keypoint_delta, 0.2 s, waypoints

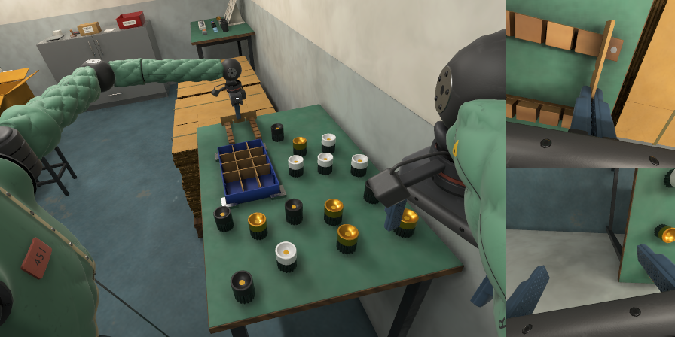R 182 319 215, 0 100 0, -44 0 90, 110. L -137 596 1178, 0 100 -1, -19 1 98, 2. Base. Camera 638, -7 61 79, 99 12 0

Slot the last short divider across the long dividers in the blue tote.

R500500499501500501501500501 L501480500499500496497500504 B500500500
